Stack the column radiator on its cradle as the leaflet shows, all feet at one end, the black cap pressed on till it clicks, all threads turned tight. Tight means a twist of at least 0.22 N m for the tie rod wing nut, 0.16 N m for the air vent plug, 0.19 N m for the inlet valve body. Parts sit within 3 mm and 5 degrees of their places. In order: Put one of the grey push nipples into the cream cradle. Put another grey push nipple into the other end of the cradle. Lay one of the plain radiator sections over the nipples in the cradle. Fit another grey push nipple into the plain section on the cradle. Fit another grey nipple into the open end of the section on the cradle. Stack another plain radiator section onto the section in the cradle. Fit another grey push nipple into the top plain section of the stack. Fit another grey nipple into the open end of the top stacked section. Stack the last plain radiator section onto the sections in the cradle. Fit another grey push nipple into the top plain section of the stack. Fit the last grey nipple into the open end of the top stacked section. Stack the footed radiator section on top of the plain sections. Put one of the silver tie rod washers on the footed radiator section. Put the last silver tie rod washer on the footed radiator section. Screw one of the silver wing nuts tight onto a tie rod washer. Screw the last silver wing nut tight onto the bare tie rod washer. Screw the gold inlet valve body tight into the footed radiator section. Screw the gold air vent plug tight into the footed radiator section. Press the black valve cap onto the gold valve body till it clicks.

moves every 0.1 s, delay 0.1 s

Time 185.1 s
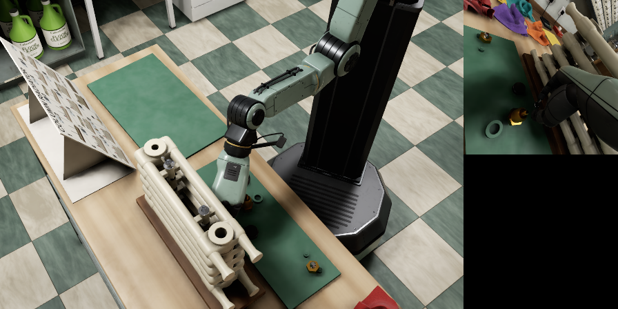C552 R501763414489599500479498402016t520530649i520580650m508552580r486550572e570716504

R509455502499483502500m500501497r500501497
R508456497500481501500
R506458493501480500500
R503459490501480499500
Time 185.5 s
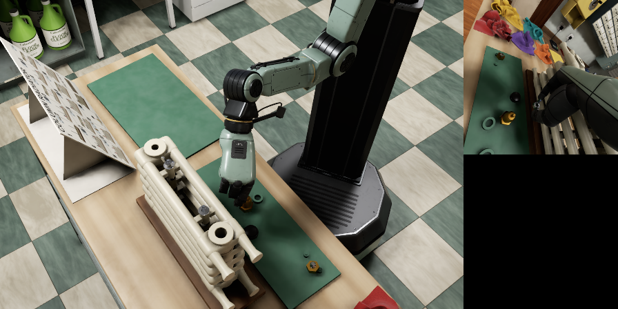C552 R505744414486599495505496400017t520531649i520580650m508553576r486551568e568715503

R499460487500480499500
R496460484500480499500
R491460481501480499500
R487461478501481499500
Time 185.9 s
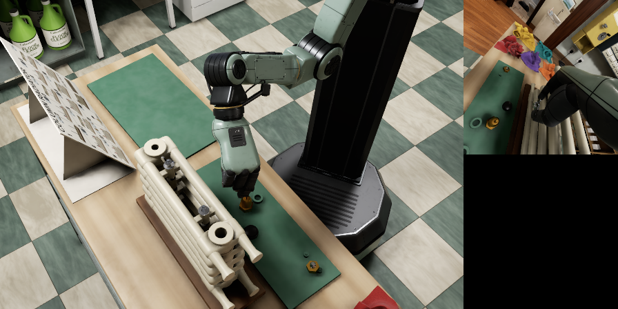C552 R504727408488599491535496406017t520531649i520580650m508553576r486551568e556708493

R483463475501481499500
R481466474501482499500
R480472476501484499500
R480479478501486499500
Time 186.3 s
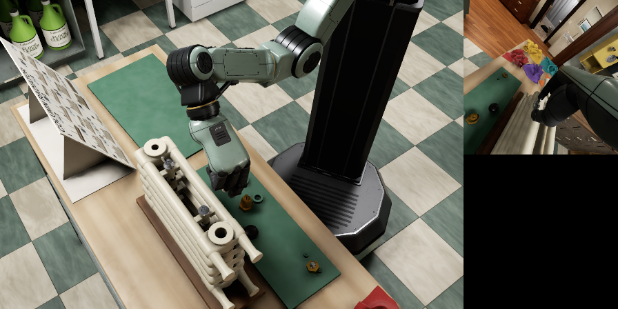C552 R497711397492599490559497420017t520531649i520580650m508553576r486551568e539692478

R481483479501487500500
R483488482501488500500
R485493484501489500500
R489500488500492500500
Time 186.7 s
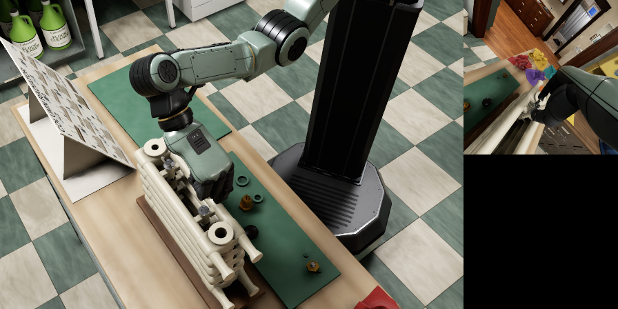C552 R489705388495599491574498433017t520531649i520580650m508553576r486551568e528673467

R495508494
R498510499500499501500
R500505500
hold
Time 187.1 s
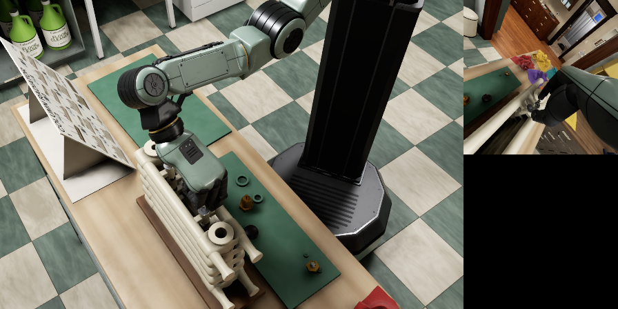C552 R487708386495599491578498437017t520531649i520580650m508553576r486551568e525665464

hold
R500501500
R500503500
R500504500
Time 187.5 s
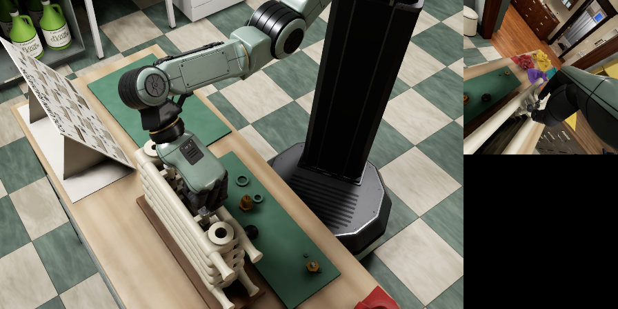C552 R487708385495599491578498437017t520531649i520580650m508553576r486551568e525665464

R500505499
R500505499
R501504500
R500504501
